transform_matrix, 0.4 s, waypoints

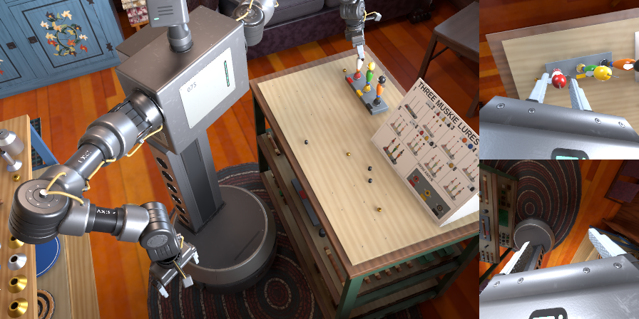R 366 -430 241, 0 0 -100, 0 -100 0, 110. L 259 722 179, 23 16 -96, 58 -82 0, 40. Base. Camera 857 -604 1355, -44 41 -80, 76 64 -9
right matrix: 1.000 -0.001 -0.001 0.366 -0.001 -1.000 -0.001 -0.430 -0.001 0.001 -1.000 0.241; gripper: 0.110
left matrix: 0.783 0.579 0.228 0.259 0.556 -0.815 0.163 0.722 0.280 -0.001 -0.960 0.179; gripper: 0.040
base: 0.000 0.000 0.000

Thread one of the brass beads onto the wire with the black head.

right matrix: 1.000 -0.001 0.000 0.365 -0.001 -1.000 0.000 -0.430 0.000 0.000 -1.000 0.241
left matrix: 0.785 0.573 0.234 0.258 0.549 -0.819 0.163 0.669 0.286 0.000 -0.958 0.200; gripper: 0.028
